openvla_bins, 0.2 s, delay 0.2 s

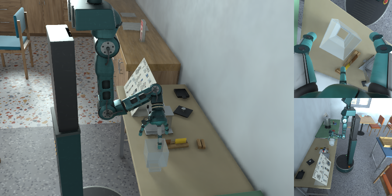R 45 203 1445, -7 90 43, -21 -43 88, 148, tips 0 -82 153, 71 41 153, -72 41 152. Base. Camera 1114, 8 -85 -51

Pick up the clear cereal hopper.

129 131 128 128 129 128 255 128 128 128 128 128 128 128 128 128 128 128 128
